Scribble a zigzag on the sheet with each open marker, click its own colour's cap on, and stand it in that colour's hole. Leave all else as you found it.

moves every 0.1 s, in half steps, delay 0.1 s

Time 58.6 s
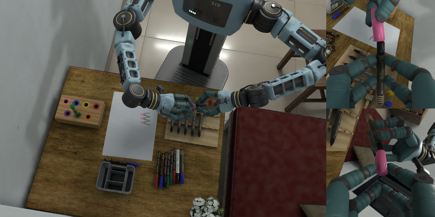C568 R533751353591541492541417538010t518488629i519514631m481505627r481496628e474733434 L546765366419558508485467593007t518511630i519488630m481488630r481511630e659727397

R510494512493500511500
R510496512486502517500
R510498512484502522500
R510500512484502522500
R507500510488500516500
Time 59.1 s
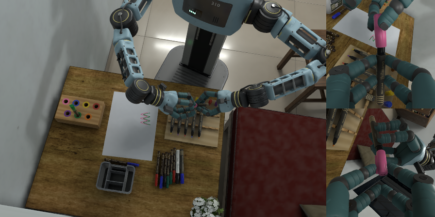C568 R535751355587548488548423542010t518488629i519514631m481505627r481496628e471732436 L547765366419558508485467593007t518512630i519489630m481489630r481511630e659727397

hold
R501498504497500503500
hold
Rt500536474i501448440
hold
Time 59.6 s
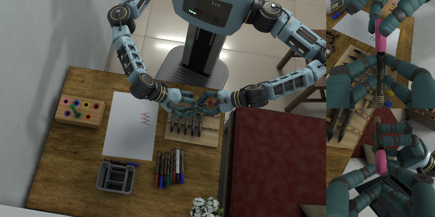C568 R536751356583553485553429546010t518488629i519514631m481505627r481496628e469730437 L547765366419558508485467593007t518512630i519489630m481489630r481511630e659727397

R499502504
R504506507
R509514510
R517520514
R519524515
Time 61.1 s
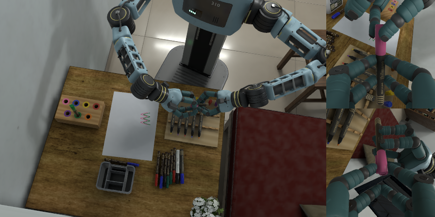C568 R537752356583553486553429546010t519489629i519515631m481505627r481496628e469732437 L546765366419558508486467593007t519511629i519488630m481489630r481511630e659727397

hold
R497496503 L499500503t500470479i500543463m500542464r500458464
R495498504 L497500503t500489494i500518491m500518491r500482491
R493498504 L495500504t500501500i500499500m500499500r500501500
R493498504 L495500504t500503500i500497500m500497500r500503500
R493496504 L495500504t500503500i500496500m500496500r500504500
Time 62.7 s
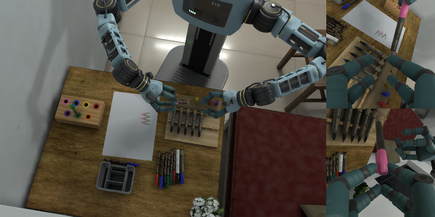C568 R517750359574561471567433532010t520489629i519515631m481505627r481496628e455728447 L552764364423563505474462589021t519518631i519482631m481482631r481518631e661727400

R404492521507544521500 L505516494516478485500t500501501r500501500
R404492521508544520500 L505516494514478485500
R404492521508544520500 L505516494514478485500
R404494521508544520500 L505518494514478485500
R404494521507544521500 L503518495516478485500
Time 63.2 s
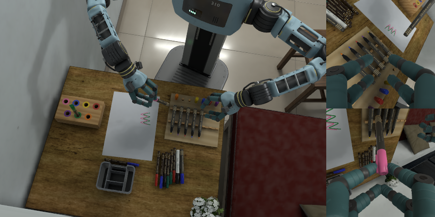C568 R494749362550573453583444502010t520489629i519515631m481505627r481496628e445721460 L554768362430572500455455577023t519520631i519481631m481481631r481519631e660726398

R404494521507544521500e485470538 L505518494516480485500
R404494521508544520500t498536472i501447443e490466535 L504518492516480485500
R405492519508544520500 L504516492514478485500
R405492519508544520500 L504516492514478485500
R405492519507544521500 L505516494515478487500
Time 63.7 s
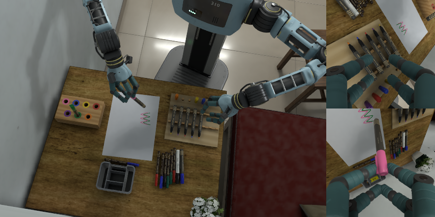C568 R473748366522581445586457472010t517489629i519515631m481505627r481496628e442714469 L555772360438579499439453564023t519520632i519481631m481481631r481519631e657725396

R405494519507544521500 L505518494515478487500
R405494519507544521500 L505518494515478487500
R407494516507544523500e504478505 L505518494516480485500
R405494517509546522500 L505518494516480485500
R405494517509546522500 L504518492516480485500
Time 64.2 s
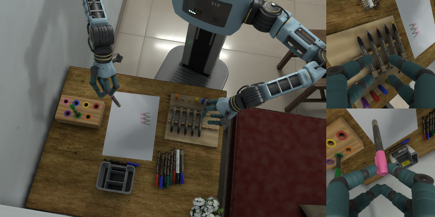C568 R455747369496584446579470447010t517489629i519515631m481505627r481496628e441711473 L556776359445584499427453549023t519520632i519481631m481481631r481519631e654724393

R405494517508546520500 L504518492514478485500
R405494517507544521500 L504518492514478485500
R405494519507544521500 L505518494514478485500
R402498520507542521500e510492484 L505518494516478485500
R396500522505534517500e506496492 L504518492516480485500
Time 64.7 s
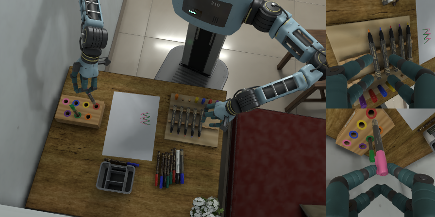C568 R432746372465584458559485420010t517489629i519515631m481505627r481496628e442708471 L557781357456590502415457530023t519520632i519481631m481481631r481519631e650723390

R387506527504524511500e499504498 L502520493515480487500
R384514530e492512509 L496530495511484488500
R388524531 L491540499508488491500
R413536525t502536472 L486542502
R443544518501500502500 L489538504
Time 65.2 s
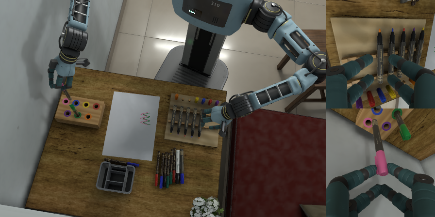C568 R408749377455582466548490413010t517489629i519515631m481505627r481496628e442709472 L556787356463593506409463516023t519520632i519481631m481481631r481519631e645724386

R474540510 L493524504500498500500
R491528505
hold
L501500502
hold
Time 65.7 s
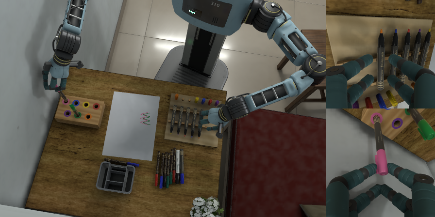C568 R403756379454582466548491413010t519489629i519515631m481505627r481496628e440712474 L555791356463593506408463514023t519520632i519481631m481481631r481519631e643725385

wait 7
L502498499
R503498503
hold
hold
hold
R501502502 L499504503t500498500i500501500m500501500r500499500
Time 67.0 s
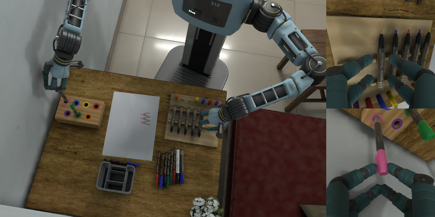C568 R403756379454582466548491413010t519489629i519515631m481505627r481496628e440712474 L555791356463593506408463514023t519520632i519481631m481481631r481519631e643725385

R501506502 L497508503t500493498i500509497m500509497r500491497
R501510502 L493518504t500498500i500502500m500502500r500499500
R501514502 L490526503t500492497i500512496m500512496r500489496
R501514502 L489532504t500501500i500498501m500498501r500502501
R501510502 L487534504
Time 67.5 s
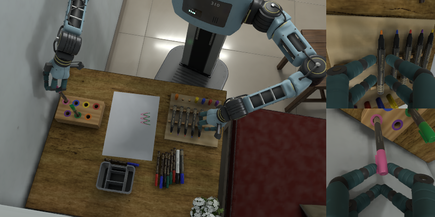C568 R403757379454582466548491413010t519489629i519515631m481505627r481496628e440713474 L554794356464593506408463514009t519513630i519488629m481488629r481513629e642726384

L489528505e483500493
R501508502 L492520502t500502501e490500495
L496510501
hold
hold
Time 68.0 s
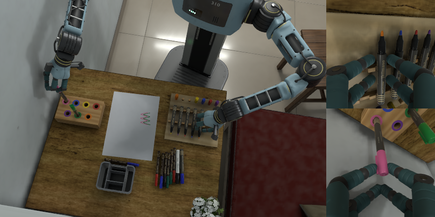C568 R403757379454582465548490413009t519489628i519515631m481505627r481496628e440713474 L552799356463593506408463514017t519517631i519484631m481484631r481516631e639727383

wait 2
R498506501
R498502501
R498496501
R501490502
R501488502
R501486504
hold
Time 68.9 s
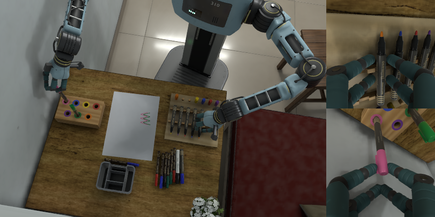C568 R403757379454582466548491413010t519489628i519515631m481505627r481496628e440713474 L552799356463593506408463514017t519517631i519484631m481484631r481516631e640727383

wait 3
R503498501
hold
Rt499536473i501447442
hold
hold
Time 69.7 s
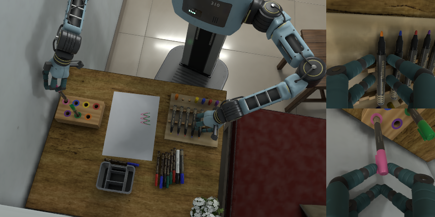C568 R403756379454582466548491413010t519489628i519515631m481505627r481496628e440713474 L552799356463593506408463514017t519517631i519484631m481484631r481516631e640727383

hold
hold
R501502502
R503504501
R503510501
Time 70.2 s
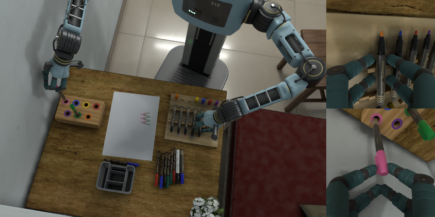C568 R403756379454582466549491413010t517489628i519515631m481505627r481496628e440713474 L552799356463593506408463514017t519517631i519484631m481484631r481516631e640727383

R503512501
R503512501
R501510502
hold
hold
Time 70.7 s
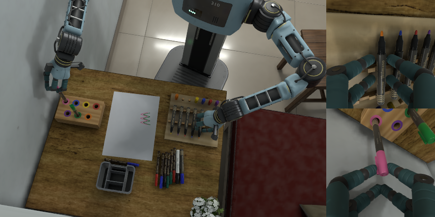C568 R403758379454582465549491413009t517489628i519515631m481505627r481496628e440713474 L552799356463593506408463514017t519517631i519484631m481484631r481516631e640727383

hold
R498500501
R501496502
R501490502
R501486502
R501486502
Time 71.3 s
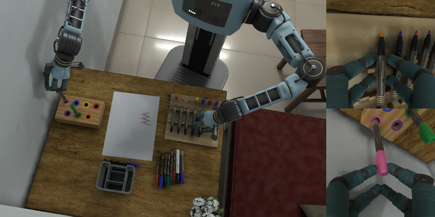C568 R403757378454582466548491413010t517489628i519515631m481505627r481496628e440713473 L552799356463593506408463514017t519517631i519484631m481484631r481516631e640727383

hold
hold
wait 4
R502498499
R501500497
R503502495
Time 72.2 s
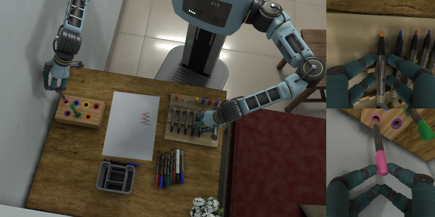C568 R403756378454582466548491413010t517489628i519515631m481505627r481496628e440713473 L552799356463593506408463514017t519517631i519484631m481484631r481516631e640727383

R503506495
R503508497
R502510499
R501510502
R501508504
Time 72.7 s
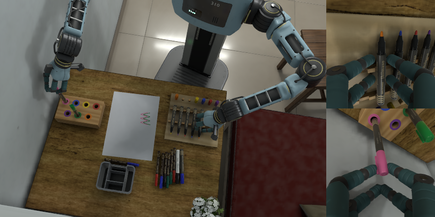C568 R403757377454582466548491413009t517489628i519515631m481505627r481496628e441713472 L552799356463593506408463514017t519517631i519484631m481484631r481516631e640727383

Rt502536473i499447441
hold
hold
hold
hold
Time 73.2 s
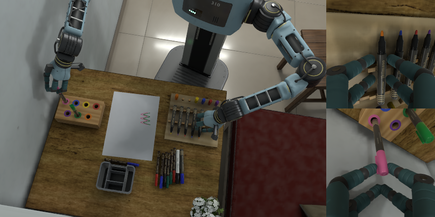C568 R404757377454582466549491413010t519489628i519515631m481505627r481496628e440714472 L552799356463593506408463514017t519517631i519484631m481484631r481516631e639727383

R500502500
R500496500
R498492501
R499488503
R501486502
hold
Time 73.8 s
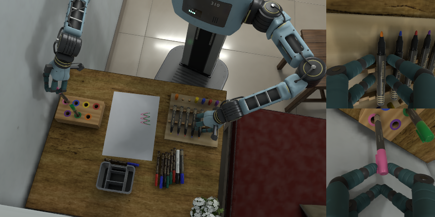C568 R403757377454582466549491413010t520489628i519515631m481505627r481496628e441713472 L552799356463593506408463514017t519517631i519484631m481484631r481516631e640727383

hold
hold
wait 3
R499500504
R496502508
R492504509
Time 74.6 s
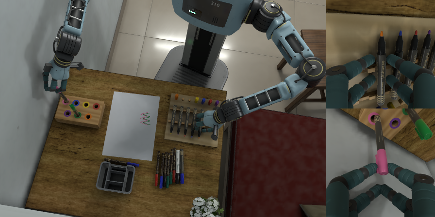C568 R403756377454582466548491413010t520489628i519515631m481505627r481496628e441713472 L552799356463593506408463514017t519517631i519484631m481484631r481516631e640727383

R492504509t498535474
R494508506e501496497
R497510505e501498497
R499510504
R501508504
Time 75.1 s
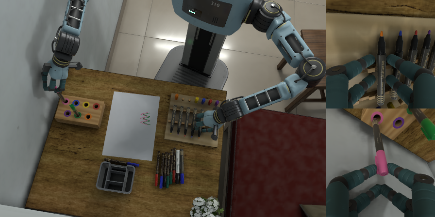C568 R402757378454582466549491413010t517489628i519515631m481505627r481496628e440713473 L552799356463593506408463514017t519517631i519484631m481484631r481516631e640727383

R501508504
Rt502536474
hold
hold
R500502500
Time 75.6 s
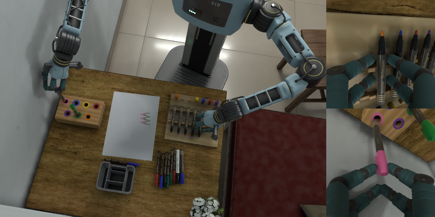C568 R402757379454582465549491413010t519489628i519515631m481505627r481496628e440713473 L552799356463593506408463514017t519517631i519484631m481484631r481516631e640727383

R500496500
R500490500
R500486500
hold
hold
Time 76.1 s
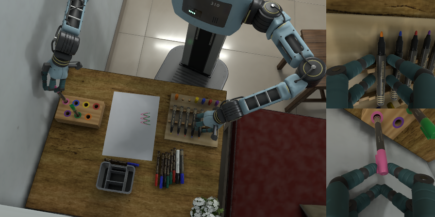C568 R402756378454582466549491413010t520489629i519515631m481505627r481496628e440713473 L552799356463593506408463514017t519517631i519484631m481484631r481516631e640727383

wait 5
R503500503
R503502501
R504508501
R504512501
R504514501
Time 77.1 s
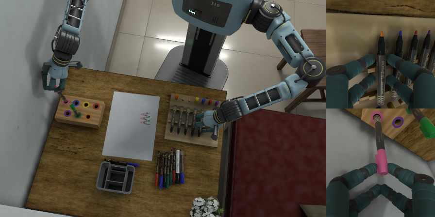C568 R402756378454582466548491413010t520489629i519515631m481505627r481496628e440713473 L552799356463593506408463514017t519517631i519484631m481484631r481516631e640727383

R503512503
hold
R501508502
hold
hold
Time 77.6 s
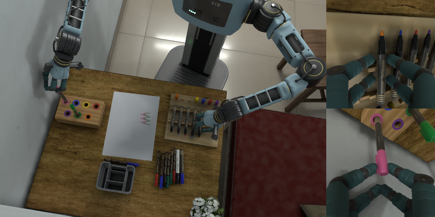C568 R403757379454582465548491413010t519489628i519515631m481505627r481496628e440713473 L552799356463593506408463514017t519517631i519484631m481484631r481516631e640727383

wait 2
R498504501
R498500501
R496500501
R496500501
R497500503
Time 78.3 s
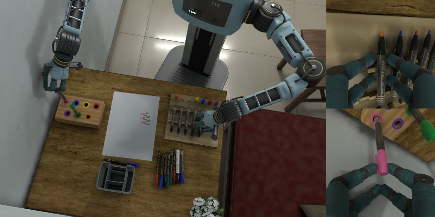C568 R402757378454582466549491413010t519489629i519515631m481505627r481496628e440713473 L552799356463593506408463514017t519517631i519484631m481484631r481516631e640727383

hold
R499502503
R501504502
R501506502t498535474i501448440
hold
R501506502
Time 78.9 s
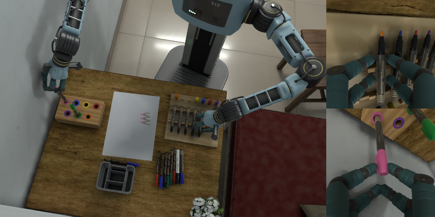C568 R402757378454582466548491413010t519489628i519515631m481505627r481496628e440713473 L552799356463593506408463514017t519517631i519484631m481484631r481516631e640727383

hold
hold
R499502503t502535474i501448440
R499500503
R499498503
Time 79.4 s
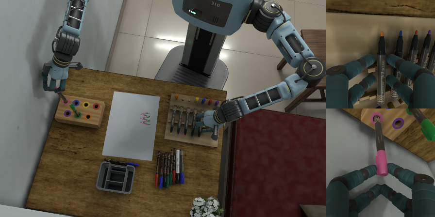C568 R402758378454582465548490413010t517489628i519515631m481505627r481496628e440714473 L552799356463593506408463514017t519517631i519484631m481484631r481516631e640727383

R500496500
hold
hold
hold
hold
